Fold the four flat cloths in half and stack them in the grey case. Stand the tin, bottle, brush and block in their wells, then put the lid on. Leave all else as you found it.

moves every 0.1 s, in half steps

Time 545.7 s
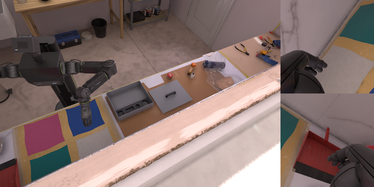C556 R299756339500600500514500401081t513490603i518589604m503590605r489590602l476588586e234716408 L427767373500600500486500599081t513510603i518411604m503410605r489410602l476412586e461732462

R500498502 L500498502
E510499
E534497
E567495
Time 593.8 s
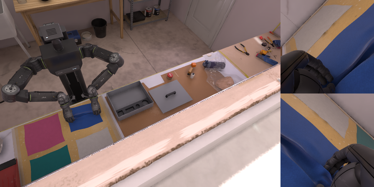C556 R389810394504600499540497408018t514530601i518558604m503564604r489564602l477565592e311735400 L431810409497600497469502595009t514465600i518446604m503442604r489441603l476439592e472733482

R502498496t501510497i500493499r500494500l500494500 L502498496t499518504i500492501m500496501r500497500l500498500
R501498498t500499501i500498500m500497500r500496500l500496500 L502498496t499513502i500494501m500496501r500497499l500497500
R501498498t499490504i500502501m500499501 Li500500501m500501501r500501499l501501500
R502500496t498481506i500507502m500503502r500502500l500503500 L502502496t499505501r500501500
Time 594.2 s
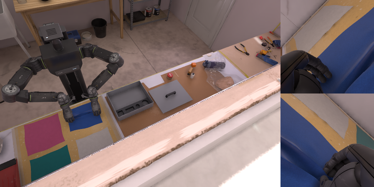C556 R390810394504600499540497408004t515539599i518552603m503558603r489559602l476560592e311735400 L431809408497600497469502595031t513481604i518438605m503437605r489437602l476436592e472733482

R502500496i500506502m500501502r500501500l501500500 L502502496i500500501m500501500r501500500l501500500
R502498496t499489503i500504501m500501501l500501500 L502502496t500499501i500501500r500504500l500504500
R502500496i500499500m500499500r500498500l500498500 L502502496t501484497i500508498m500504499r500506500l500506500
R502502496i500499500m500499500 L502502496t503469489i499517495m500508497r500506500
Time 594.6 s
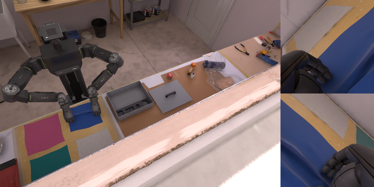C556 R390809393504600499540497408024t513522604i518558605m503559605r489559602l477561592e311735400 L431809407497600497469502595027t513480604i518441605m503440605r489441602l477440592e471733482

R500502496t500498501i500500501l500499500 L502502496t500499500i500502500m500502500r500501500l500501500
R500502496t500501500i499500500r500496500l500496500 L502500496t499504502i500498501m500499501r500503500l500503500
R500502496t501511497i500495498m500497499r500495500l500495500 L502498496t499500501i500500501m500501500r500504500l500504500
Rt500502500i500497500m500498500r500499500l500499500 L502500496t499507502i500498501m500501501r500500501l500500499
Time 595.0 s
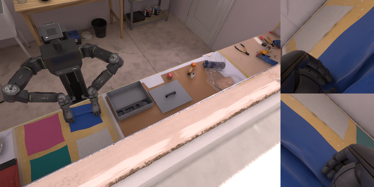C556 R390809392504600499540497408021t513524604i517556605m503557605r489555602l476557592e311735400 L431809406497600497469502595012t513469602i517447604m503443604r490446602l477444592e471733481

Rt500507498i500496499m500498499r500497500l500497500 Lt500501500i500501500m500501500r500503500l500502500
R500500500t501514496i500492498m500497499r500497500 Lt499509502i500497501m500500501r500498500l500498500
Rt502518493i500489496m500495498r500496500l500496500 Lt499509502l500498500
Rt501510496i500494498m500497499 Lt499509502
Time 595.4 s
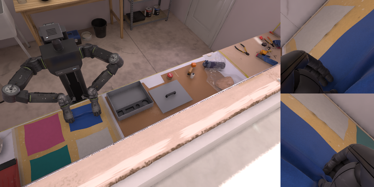C556 R390810391504600499540497408003t514536601i518550603m503553604r489552602l476554592e311735400 L432809406497600497469502595016t513474604i517445605m503445605r489445602l477443592e471733481

Rt500501500i500498500m500498500r500498500l501497500 Lt499508502m500499501
Rt499496502i500500501m500501501
Rt499494502i500501501r500498500
Rt499495502l500498500
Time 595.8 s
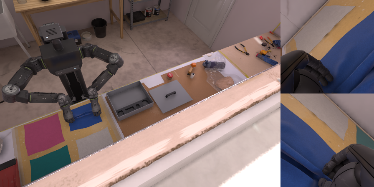C556 R390810391504600499540497408005t514534602i518550604m503553604r489549602l477551592e311735400 L432809406497600497469502595022t512478605i517444606m503444606r489444602l477442591e471733481

Rt499496502m500500501r500498500
hold
Rt500497501i500501501 Lt500503500
hold
Rr500499500l500499500
Lt500502500
Lm500500499
Lt500501500
Lt500504500i500497500m500497500r500497500l500497500
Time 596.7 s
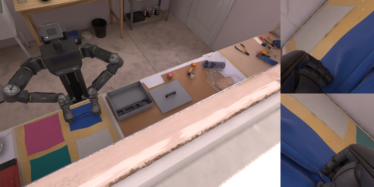C556 R390809391504600499540497408010t513530604i518551605m503552605r489547603l477548592e311735400 L432809406497600497469502595022t512479604i517444606m503444605r489444602l477442591e471733481

Rt499495501i500503500m500503500r500504500l499504500 Lt500511500i500491500m500492501r500491500l500491500
R499498502t499489501i500509500m500508500r500511500l498512500 L499500502t500512500m500492501
Rt499485501i500512500m500511500r500515500l500513500 Lt500511500m500494500
Rt500486500i500510500m500509500r500510500l500511500 Lm500496500
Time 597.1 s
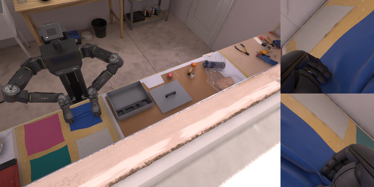C556 R390809391504600499540497408025t512522604i518559605m503560605r489557603l475558592e311735400 L432809406497600497469502595040t513489604i517436606m503437605r489436602l477434592e471733481

Rt500489500r500508500l501508500 Lm500497500
Rt500492500 Lt500501500
Lt500499500i500502500m500499500r500501500l500501500
Lt501489499i500505499m500503499r500506500l500506500
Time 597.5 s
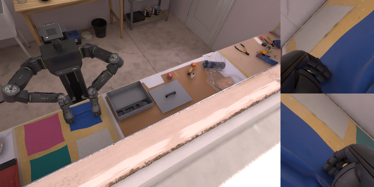C556 R390809391504600499540497408040t512512604i518564605m503565605r489564603l476566592e311735400 L432809406497600497469502595043t513491604i517436606m503435605r489435602l477434591e471733481

Lt501481497i500509498m500505499
Lt501478496i500510498m500506499r500505500l500505500
Rt501501500i500499500r500499500 L499498502t499505501i500495501m500498501r500495500l500495500
R499498502t501510500i500496500m500498500r500495500l500495499
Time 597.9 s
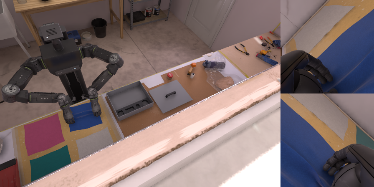C556 R390809391504600499540497408041t512511604i518564605m503565605r489565603l476566592e311735400 L432809406497600497469502595020t513473602i517444604m503439605r489440602l477438592e471733481

Rt501517498i500492499m500496500 L499496502
R499496502t500501500i500501500m500501500r500502500l500502500 L499496502m500498500
Ri500504500 L499496502
R499492502 L499494502
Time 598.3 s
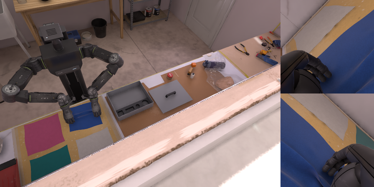C556 R390809391504600499540497408034t513517604i518562605m503564605r489564603l476566592e311735400 L432809406497600497469502595038t512486604i517436606m503435605r489435602l477433592e471733481

R499486502e501488503 L499490502e495488497
R500480500e500484504 L499484502e496486498
R501472498 L500476500
R502468496 L502470496
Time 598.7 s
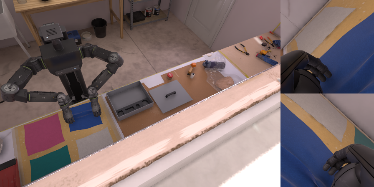C556 R390806391504600499540497408038t513514604i518564605m503565605r489565603l476566592e310733400 L432807406497600497469502595038t512486604i517436606m503435605r489435602l477433592e471731482

R505472489 L505474491500498500500
R509482482502500501500 L507482486501494498500
R513490471504498500500 L510490476501492498500
R516494463 L514494469503490499500
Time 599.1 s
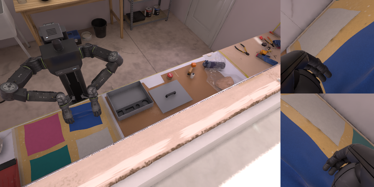C556 R391803389504600499540498408038t513514604i518564605m503565605r489565603l476566592e310731400 L433804404497600497467502594038t512486604i517436606m503435605r489435602l477433592e470729481

R518496460 L516496465502490501500
R517500462e521502499 L515498467500492500500
R516508463500500500500 L513506471
R514514469 L511512474
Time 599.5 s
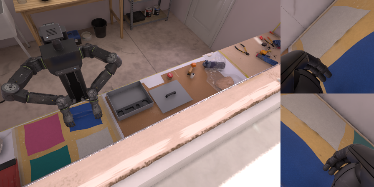C556 R395803382504600501541499409038t513514604i518564605m503565605r489565603l476566592e312731400 L435804398498600498462501593038t512486604i517436606m503435605r489435602l477433592e468730478

R511516474 L508514480
R509514482 L506514485e491506486
R505510491 L505508491
hold
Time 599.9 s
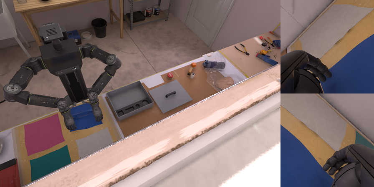C556 R397806378504600501541499409038t513514604i518564605m503565605r489565603l476566592e314733400 L437806394498600498462501593038t512486604i517436606m503435605r489435602l477433592e467731476

hold
hold
R497498501 L500498500500502500500
R496498500500502500500 L500498496500504500500
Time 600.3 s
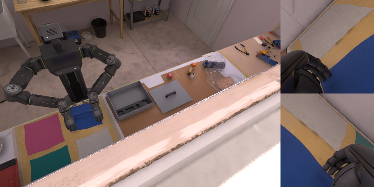C556 R397806378504600501541499409038t513514604i518564605m503565605r489565603l476566592e314734400 L437806394498600498463501593038t512486604i517436606m503435605r489435602l477433592e467731476

R494500499500504500500 L499500493500508500500
R494500499499506502500 L498500490500510500500
R493502501497508501500 L499500488500512500500
R493504501497508501500 L501500489497512501500
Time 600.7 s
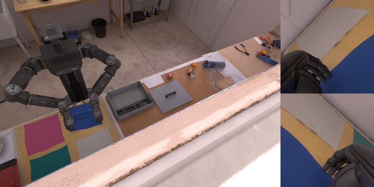C556 R396806377504600500537499407038t513514604i518564605m503565605r489565603l476566592e314734400 L437806392497600498468501595038t512486604i517436606m503435605r489435602l477433592e466732475

R495506502 L500502491497510501500
R496506500500504500500 L499504493500508500500
R497506501 L500506496500506500500
R497506501500502500500 L500506496
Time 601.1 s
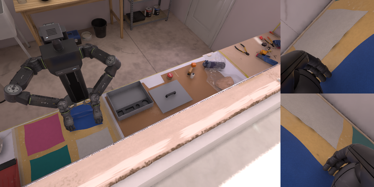C556 R395808377504600500535499406038t513514604i518564605m503565605r489565603l476566592e314734400 L437807391497600498472501596038t512486604i517436606m503435605r489435602l477433592e466733475

R497510501 L501508498500504500500
R499510502 L500512500
R499510502 L499512502
R499508502 L499512502
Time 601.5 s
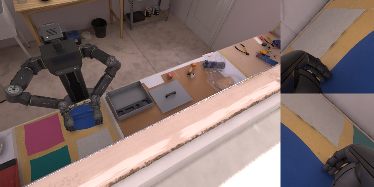C556 R395809377503600500535499406038t513514604i518564605m503565605r489565603l476566592e315735399 L437809390497600498474501596038t512486604i517436606m503435605r489435602l477433592e466734474

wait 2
R499504502
L499504502t501500500
hold
Rm500499501
Rt500505500i500495500m500495500r500494500l500496500 Lt500495500i500506500m500505500r500505500l500506500
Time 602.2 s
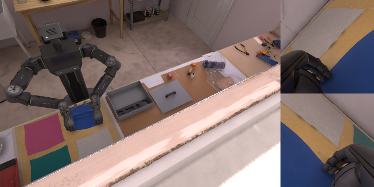C556 R395809377504600500535499406038t513514604i518564605m503565605r489565603l476566592e315736399 L437809390497600498474501596038t512486604i517436606m503435605r489435602l477434592e466735474

hold
Rm500495500r500494500l501496500 Li500506499r500506500l500506500
Rt500504500i500496500m500496500r500494500l501496500 Lt500496500i500506499m500504500r500506500l500505500
Ri500496500m500496500r500494500l500496500 Lt500496500i500505500m500504500r500506500l500505500
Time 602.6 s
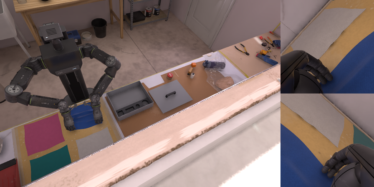C556 R395809377504600500535499406028t513517604i518558605m503559605r489556603l477561592e315736399 L437809390497600498474501596027t512482604i517444605m503441605r489443603l477442592e466735474

Rt500504500i500496500m500496500r500494500l500496500 Lt501496500m500504500r500506500l500505500
Rt500504500i500496500m500496500r500494499l500495500 Lt501495500i500504500m500504500r500506500l500505500
Rt500505500i500496500m500496500r500494499l500495500 Lt500495500i500505500m500504500r500506500l500505500
Rt500505500i500495500m500496500r500494500l500494500 Lt500495500i500505500m500504500r500506500l500505500
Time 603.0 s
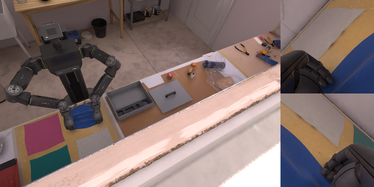C556 R395809377504600500535499406021t513520605i518553605m503554605r489548602l477555592e315736399 L437809390497600498474501596019t512479605i517449605m503446605r489451603l476448592e466735474

Rt500505500i500495500m500496500r500495500l500494500 Lt500494500i500505500m500504500r500506500l501505500
Rt500506500i500495500m500495500r500495500l500494500 Lt500494500i500505500m500505500r500506499l501505500
Rt500506500i500495500m500495500r500494500l500494500 Lt500494500i500505500m500505500r500506499l500505500
Rt500507500i500495500m500495500r500495500l500494500 Lt500493500i500506500m500505500r500506500l500505500
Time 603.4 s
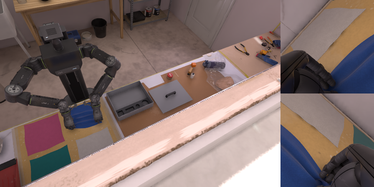C556 R395809377504600500535499406011t513524605i518547606m503548605r489542602l476547592e315736399 L437809390497600498474501596008t512474605i517455606m503452605r489458602l477455592e466735474

Rt500507500i500494500m500495500r500495500l500494499 Lt500493499i500506499m500505500l500505500
Rt500507499i500494499m500495500l501494499 Lt500493499i500506498m500505500l500505500
Rt500508499i500493498m500495500 Lt500493500m500505500
Rt500507499m500495500 Lt500498500m500505500
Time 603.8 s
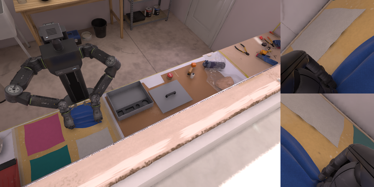C556 R395809377504600500535499406001t513529605i518542605m503543606r489538602l477540591e315736399 L437809390497600498474501596000t512470606i517460605m503457606r489461602l476460592e466734474

Rt500502500m500495500 Lm500505500
Rt502518494i498491497m500496498 Lt501487496i500503499m500503498
Rt504533484i497484492m501492495 Lt503471487i499511495m501506496
Rt506543473i497478487m501489492 Lt506459476i498518491m501509494
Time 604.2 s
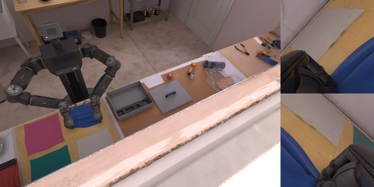C556 R395809377504600500535498406000t513530605i518541605m503541605r489538602l477540591e315736399 L437809390497600498474501596000t512469605i517460605m503458605r489462602l476460592e466734474

Ri497477487 Lt507457472i498521488m501511493
Rm500488493 Lm500512493
Rt506540474
hold
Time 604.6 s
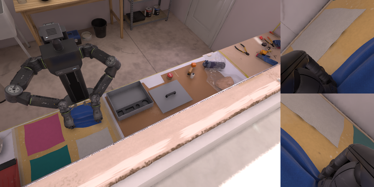C556 R395809377504600500535498406000t512533604i518543606m504542605r489538602l477540591e315736399 L437809390497600498474501596000t513466605i518458605m504458605r489462602l476460592e466735474

Lm501512493
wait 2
Lt506459473i497524487
hold
R497502501 L499504502m502510494
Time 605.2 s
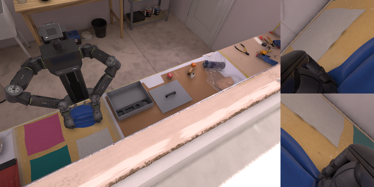C556 R395809377504600500535498406000t512533604i518543606m504542605r489538602l477540591e315736399 L437809390497600498474501596000t514466605i518458605m503461604r489462602l476460592e466735474

R497498501 L499500502
R499494502 L498494504
R499486502 L500488504
R498480504 L500482504
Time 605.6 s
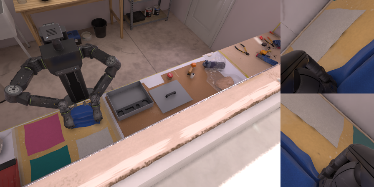C556 R395808377504600500535499406000t511535604i518542606m504542606r489538602l477540591e315735399 L437808390497600498474501596000t514465605i518458606m503461604r489462602l476460592e466734475

R496476503 L500478504498500499500
R496476503 L500476504
R498476504e498482504 L500476504
R499480502 L500480504
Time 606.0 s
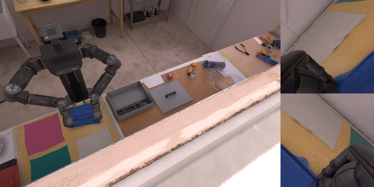C556 R395804377504600500535498406000t511535604i518542606m504542606r489538602l477540591e314733400 L437805391497600497474502596000t514465605i518458606m503461604r489462602l476460592e467732476

R499482502 L499482502
L499488502
L499492502
R498496504
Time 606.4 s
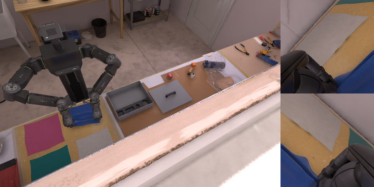C556 R395803377504600500535499406000t511535604i518542606m504542606r489538602l477540591e314731400 L437803391497600497474502596000t514465605i518457606m503461604r489462602l476460592e467731476

hold
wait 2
R499492502 L500492504
R498486504 L499484506e498486504
R500474504 L499474511
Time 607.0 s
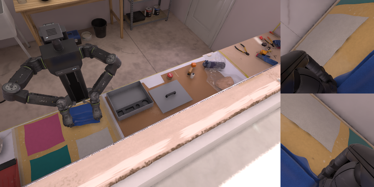C556 R395802378504600500535499406000t511535604i518542606m504542606r489538602l477540591e313731400 L437802391497600497474502596000t514465605i518457606m503461604r489462602l476460592e467730477

R499466506 L500468513
R500456509 L499458515
R502448510 L500448518
R502440510 L499440520
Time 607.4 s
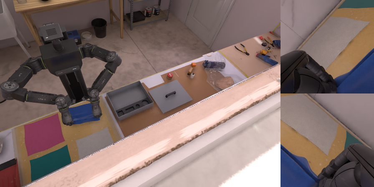C556 R395795379504600500535498406000t511535603i518542606m504543606r489538602l477540591e312728401 L437796393497600497473502596000t514460603i518459605m503461604r489462602l476460592e467726479

R502434510e495466511 L499436520t505466475
R503432508e496464512 L498434517
R504430506 L500432513
R504430505 L501430512500498500500e497466519
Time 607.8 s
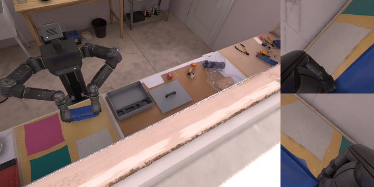C556 R396785380504600500535498406000t511535603i518542605m504543606r489538602l477540591e311722403 L437785396497600497474502596000t513459603i518460605m503460604r489462602l476460592e468721483

R503430504500498500500 L501430512t506467476e495466518
R503430504 L501430512e494468517
R503430504500496500500 L501430512502498501500
R503430504500496500500 L500430509502496501500
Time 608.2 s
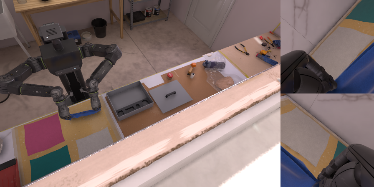C556 R396773380504600500536498407000t511535603i518542605m504543606r489538602l477540591e310718405 L437774397497600497473502596000t513458603i518460605m503460604r489462602l476460592e468716487

R503430504500494500500 L500430509500494500500
R503430504500494500500e500464518 L500430509500494500500
R504430502502492501500e502456523 L500428509500494500500
R504430502500492500500e502460521 L500428509503492499500
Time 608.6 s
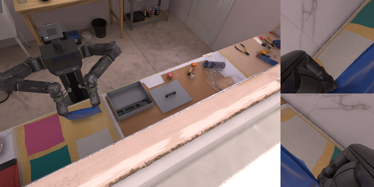C556 R397762380503600500539499408000t511535603i518542605m504543606r489538602l477540591e310712408 L437762398497600497469501595000t513458603i518460605m503460604r489462602l476460592e467712489

R504428502500492500500e503470517 L500428509501492498500
R503430499500492500500e500478513 L501430507500492500500
R503430499500490500500e503480513 L499430506500492500500
R503434499500490500500e503476515 L500432504502490501500
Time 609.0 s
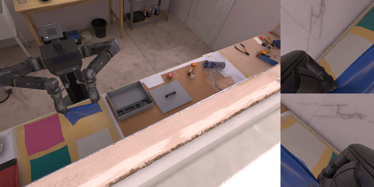C556 R398750380503600501544499410000t511536603i518542605m504543606r489538602l477540591e310708410 L438751399497600498465501594000t513459603i518460605m503460604r489462602l476460592e465707491

R501436498500490500500e504472518 L500436504502490501500
R501444498500490500500e505476516 L500444504
R500452500500492500500e505484512 L500450504501494498500
R500462500500494500500e506492505 L500462504501494498500
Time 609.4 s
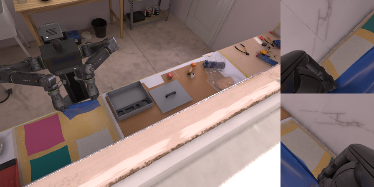C556 R398742380503600501548500412000t511536603i519542605m504543606r489538602l477540591e310703413 L438742400496600498461500592000t513459603i518460605m503460604r489462602l476460592e462704491

R500472500500496500500m501486492e505496503 L501470503
R500482500e504498500
Re504500500 L499490502
R499496502
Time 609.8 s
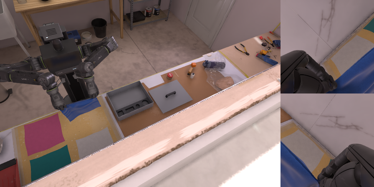C556 R398737379503600501550500413000t511536603i518542605m502543606r489538602l477540591e311703414 L438737400497600499459500591000t513459603i518460605m503460604r489462602l476460592e461702491

hold
Rt508535476
hold
hold
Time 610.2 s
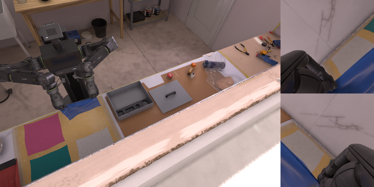C556 R398737379503600501550500413000t511536603i518542605m502543606r489538602l477540591e311703414 L438737400497600499459500591000t513459603i518460605m503460604r489462602l476460592e461702491

hold
hold
hold
hold
